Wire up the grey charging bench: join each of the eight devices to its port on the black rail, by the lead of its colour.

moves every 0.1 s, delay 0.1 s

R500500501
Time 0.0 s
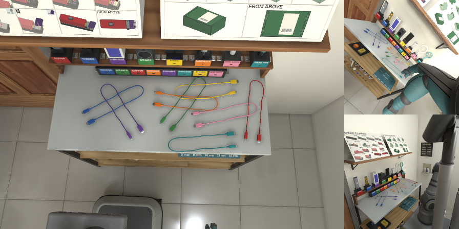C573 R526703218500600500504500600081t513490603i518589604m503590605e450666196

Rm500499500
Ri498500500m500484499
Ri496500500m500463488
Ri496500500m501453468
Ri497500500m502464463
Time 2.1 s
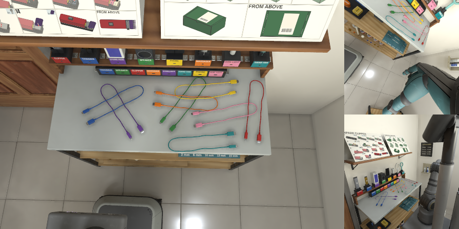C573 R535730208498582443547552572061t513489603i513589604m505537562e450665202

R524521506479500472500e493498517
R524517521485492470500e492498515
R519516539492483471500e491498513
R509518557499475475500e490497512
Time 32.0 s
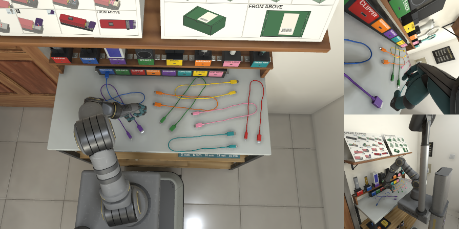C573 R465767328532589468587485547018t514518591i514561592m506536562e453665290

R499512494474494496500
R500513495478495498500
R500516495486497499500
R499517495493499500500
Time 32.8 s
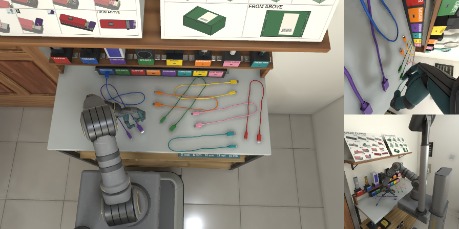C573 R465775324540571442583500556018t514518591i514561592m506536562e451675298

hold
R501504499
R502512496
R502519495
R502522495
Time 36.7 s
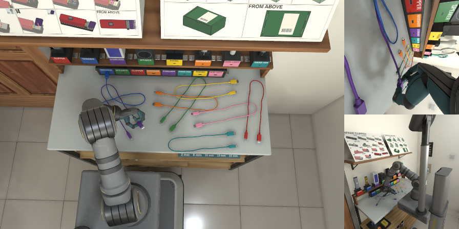C573 R467771324552570451570498572006t514526590i515551592m506538552e451670294

R508477514500475496500
R509480515500475497500
R509482517501475498500
R510484520501475498500
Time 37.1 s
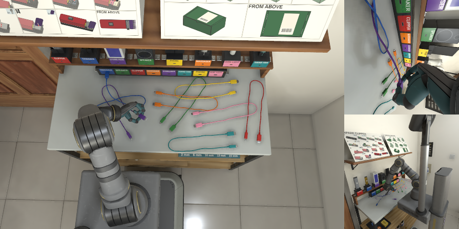C573 R471763331568568471542496590006t514526590i515551592m506538552e452662288

R510486523501475498500
R511489525501475498500
R512491525501475499500
R514492524501475499500t501510495i502490494m500500501
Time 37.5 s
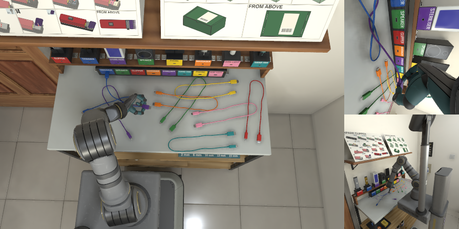C573 R475759341575566496511494599006t514526590i515551592m506538552e455658283

R516494523501475499500t501512494i502488493
R518496521501475500500t502514493i503486492
R519498519501474500500t502516492i504485491
R520499517500474500500t502518490i504483489
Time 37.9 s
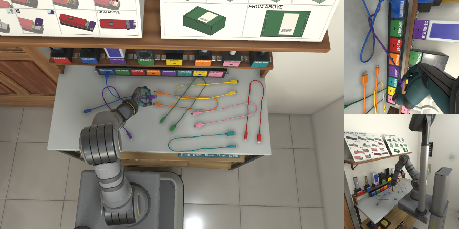C573 R481757350573565521478493597006t515526590i515551591m506538553e461656280

R520500516500474500500t502520488i504481487
R520501515500474501500
R519503513499474501500
R518505511499474500500
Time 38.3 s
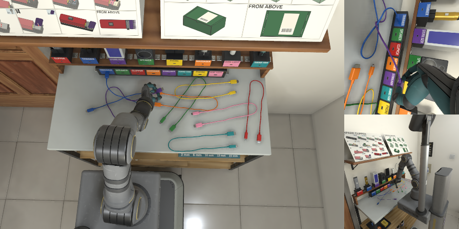C573 R488757356561566544447493585006t515526590i516551592m506538553e470656280

R515507509499474500500
R512508508499474500500
R509510507498474500500
R507513507497474500500t502518490i503483489
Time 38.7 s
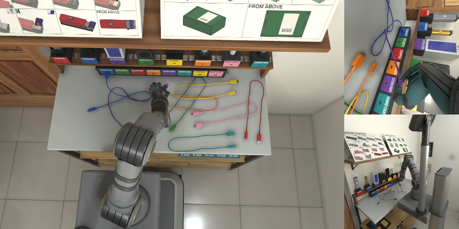C573 R492760360544567560423495563006t514526590i516551592m506538553e481660281

R505515509497474499500t501513493i502486492m500500499
R505517511498474499500t501509495i502490494
R505518513498475499500t501508496i502491495
R505520515497475499500i501491495
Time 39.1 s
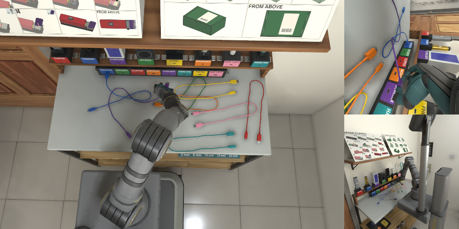C573 R494767364523568569406497534006t514526590i517551592m506538552e489668286

R505520516497476498500
R505520516498478498500m500500501
R505519515498484499500
R504517513499490499500
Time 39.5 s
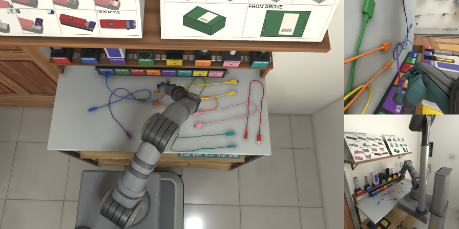C573 R495774370504570571400500507006t515526590i515551592m506538552e493680294

R503510508
R501504504500498500500
hold
R500500500500500500500
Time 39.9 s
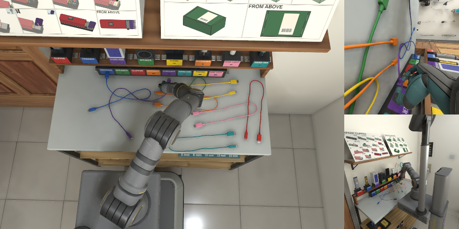C573 R496777373501571571400500502006t515526590i515551591m506538553e494684296

hold
hold
R500501507500499499500
R500502513499497498500
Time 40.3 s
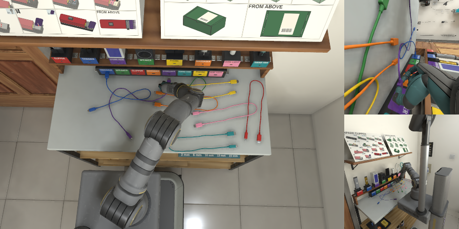C573 R496777373502571571400500502006t515526590i515551591m506538553e493685296

R500502515
R500501511
R500500506
hold
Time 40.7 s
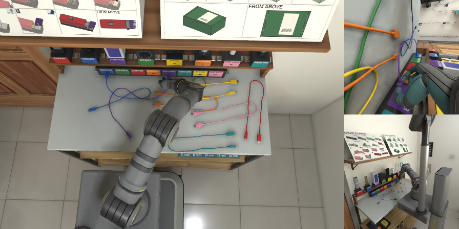C573 R496778378501571570400502500006t515526590i515551591m506538553e492688298

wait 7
R500500500
hold
hold
R500500501500499500500
hold
hold
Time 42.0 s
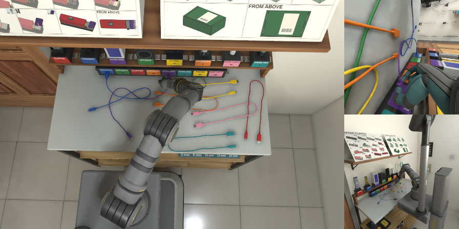C573 R496778378501571570400502499006t515526590i515551591m506538553e492689299

hold
R501500501
R501500502
R500500502
R500500503
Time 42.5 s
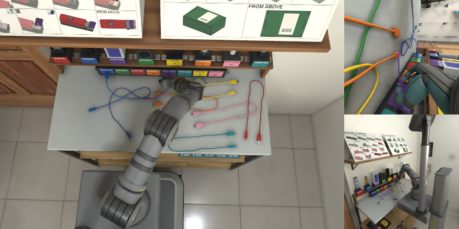C573 R496778379501571570400502499006t515526590i515551591m506538553e492689299

R500499503
R500499504
R500500503t500511495i502489494
Rt500513494i502487493
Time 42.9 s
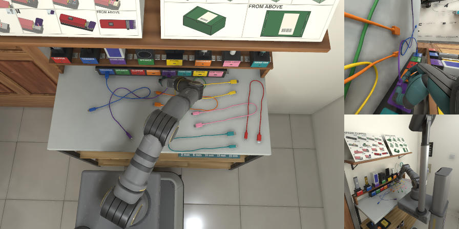C573 R496778379501571570400502499006t515526590i515551591m506538553e492690299

Rt500515492i503486491
Rt500517491i503484490
Rt501519490i504482488
Rt501520489
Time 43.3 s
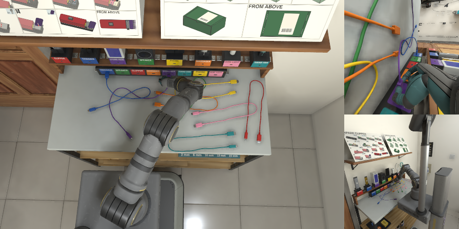C573 R496778379501571570400502499006t515526590i515551591m506538553e492690299

Ri504481487
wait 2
Rt501521487i504480486
Rt502522486i505479485
hold
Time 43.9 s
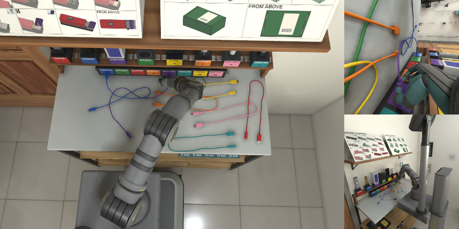C573 R496778379501571570400502499006t515526590i515551591m506538553e492690299

R500500502500499500500t502523486
R502500503500494499500
R503500504500489497500
R502500505500491497500
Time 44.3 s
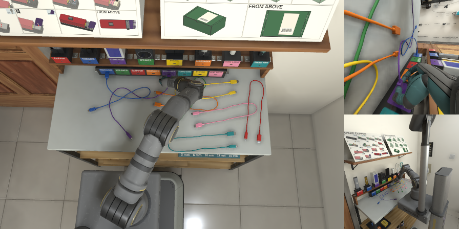C573 R496778379498571570400503495006t515526591i515551591m506538553e492692300

R500500505500497499500
R498500506500511503500
R495500506501522506500
R496500505500519505500
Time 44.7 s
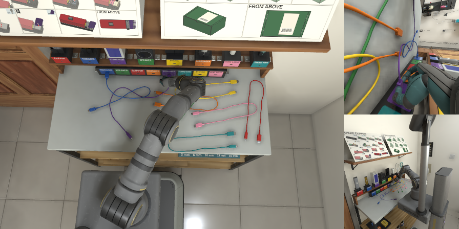C573 R496778380499571570400502497006t515526591i515551591m506538553e492690299

R499500505500508502500
R502500505500490498500
R504500505500479495500
R504500505500481495500
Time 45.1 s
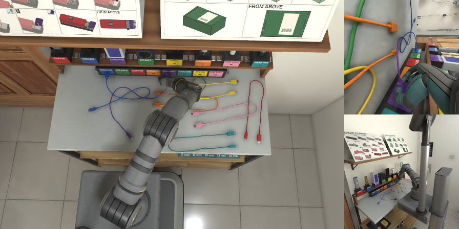C573 R496778380501571570400501501006t515526590i515551591m506538553e492691300

R502500505500493497500
R498500506500510502500
R496500506500521506500
R496500506500519505500
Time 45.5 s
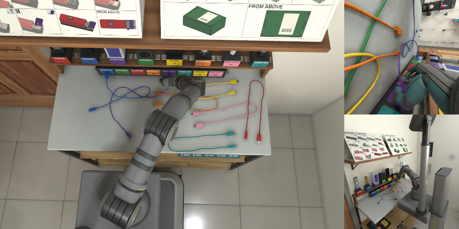C573 R496778380500571570400502498006t516526590i515551591m506538553e492690299

R499500504500508502500
R502500504500491497500
R504500504500479494500
R504501504500481495500
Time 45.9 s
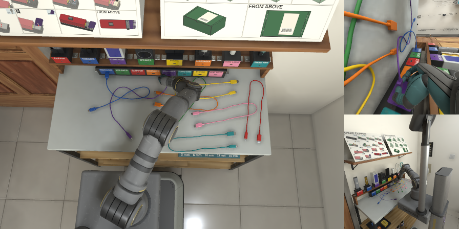C573 R496778381502571570400501501006t516526590i515551591m506538553e492691300

R501501505500492498500
R498500506500509503500
R496500506500521506500e503485493
R497500506500519505500
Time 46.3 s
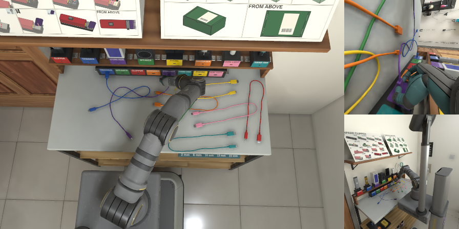C573 R496778381499571570400502497006t516526590i515551591m506538553e492691299

R499500506500509502500
R501500505500497499500
R502500504500490497500
R502501504500491498500
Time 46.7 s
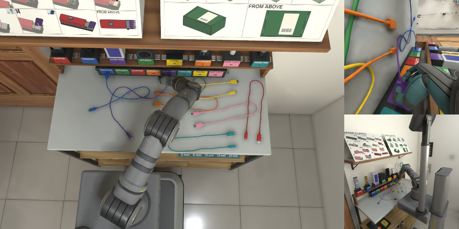C573 R496778381504571570400500506006t516526590i515551591m506538553e493690299

R501501503500495499500
hold
hold
R500500502t500518490i504483489
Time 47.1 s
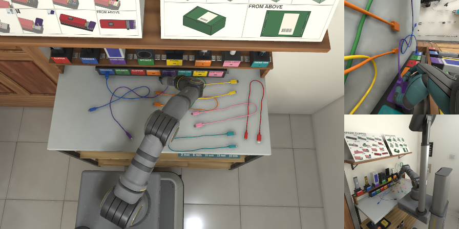C573 R496778381500571570400501499006t516526591i515551591m506538553e493691299

R500500501t499507497i501493497
R500500500t500499500i500501500
Rt500498500
R499501496t500497500i500502500
R499502492t500497500i500502500
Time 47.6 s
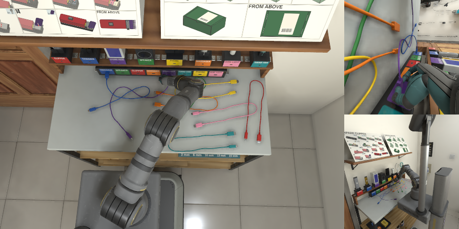C573 R496778381500571570400501499008t516525591i515552591m506538553e493691299

R499502488t499495500i499506500m500499501
R499502488t499495500i499506500m500499504
R499502492i499505500m500500505
R500501496t499499500m500500505
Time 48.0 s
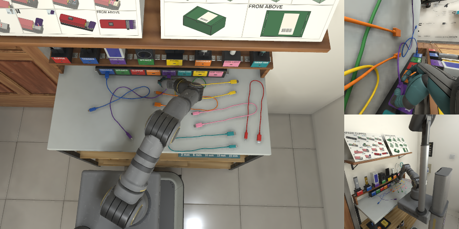C573 R495779377500571570400501499016t515519590i514558591m506537555e493689298

Rm500500505
Rm500499504
Rm500499503
hold
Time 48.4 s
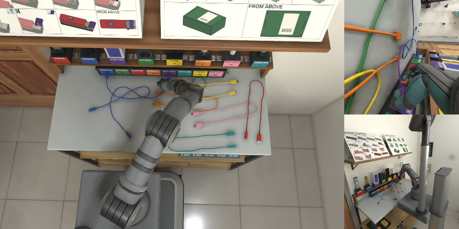C573 R495779376500571570400501499016t514519590i514560591m506536562e493688298

hold
R500499500t500505500i500495500
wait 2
Ri500495500
Rt500502500i500495500
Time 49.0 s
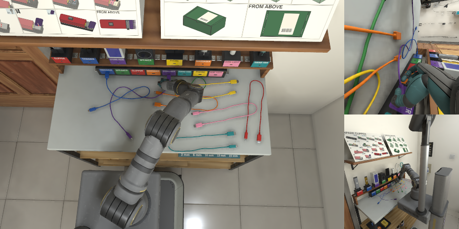C573 R495779376500571570400501499010t514523591i514555592m506536562e493688298

Ri500495500
Rt500503500i500495500
Rt500503500i500495500
Rt501503498i501496497
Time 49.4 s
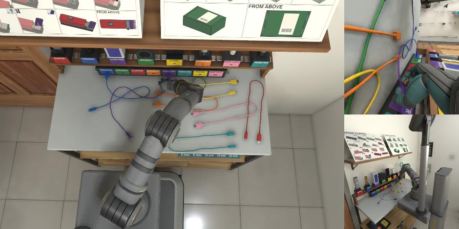C573 R495779376500571570400501499006t514525591i515550592m506536562e493688298

Rt502513493i503487491m500500498
Rt503521487i505481485m500500497
Rt503524485i505479483
Rt503525484i505477482m500500497
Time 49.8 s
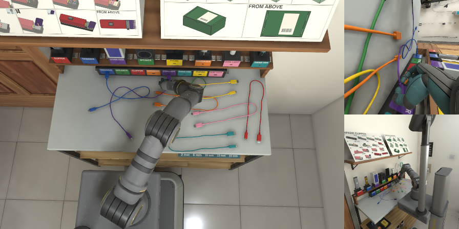C573 R495779376500571570400501499005t515525591i515550592m506536559e493688298

Rm500500497
Ri505477482
Rm500500497
hold
hold
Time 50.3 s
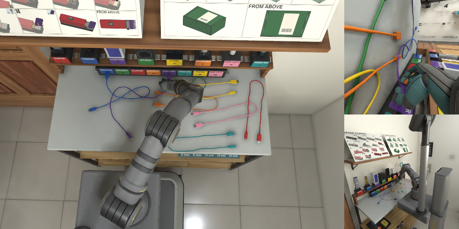C573 R495779376501571570400501499005t515525591i515550593m506537554e493688298

Ri505477481m500501498
hold
R501499500
R501497501
R501497502
R501498503
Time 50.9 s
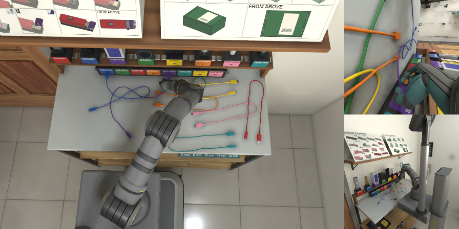C573 R496778376500571570400501499006t515525592i516550593m506537553e493688298

R501499505
R501499506
R501499508
R501498508
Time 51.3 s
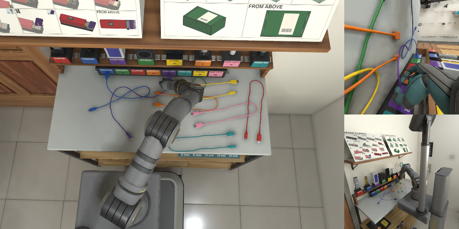C573 R496778377500571570400501499006t516525592i516549592m506537553e493689298

R500498508
R498500506
R498501506
R499502506
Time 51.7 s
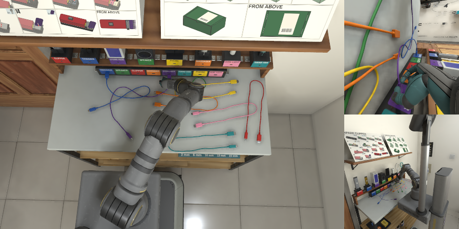C573 R496778377501571570400501499006t517525592i516549592m506537553e493689298

R501501506
R503500505
R502499505
R500498505
